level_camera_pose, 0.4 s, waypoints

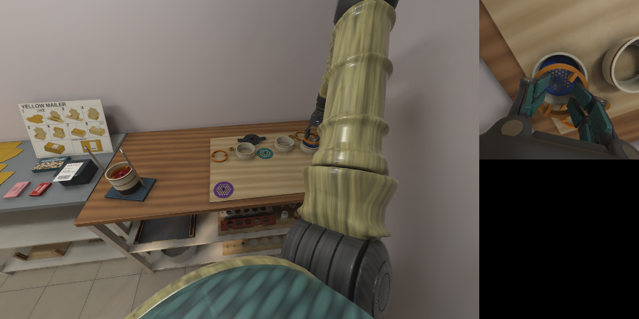R 412 593 803, -1 100 0, -83 -1 56, 53. Base. Head -44 43. Camera 677, -1 69 72, 100 1 0
R603648451499600500417499556053 B500500500 E500500

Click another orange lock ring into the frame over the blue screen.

R603649451499600500417499556053
